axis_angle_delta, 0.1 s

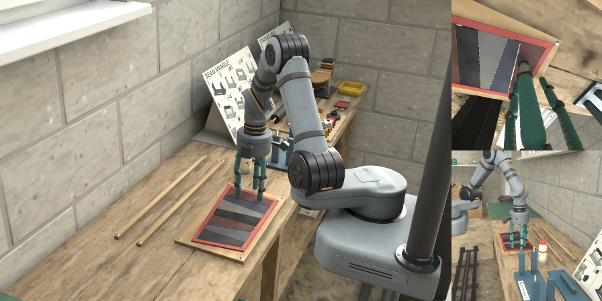R 431 -154 31, 0 0 -100, 89 -46 0, 63. Base. Camera -41 1135 855, 36 -82 -45, -91 -41 3

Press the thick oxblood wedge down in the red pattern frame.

position: 0.1 0.1 1.6; rotation: -0.68 0.24 -0.69 0.7; gripper: 8.0
